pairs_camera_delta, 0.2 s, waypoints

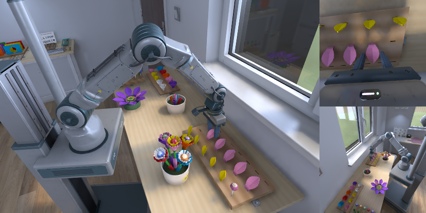R 251 118 924, 12 79 59, -32 -53 78, 45. Base. Camera 704, -9 -80 -59

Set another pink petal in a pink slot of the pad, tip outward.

position x=+0 y=+4 z=+3 rotation rx=+0.1 ry=+0.0 rz=-0.4 | base forward=+0 left=+0 turn_left=+0.0
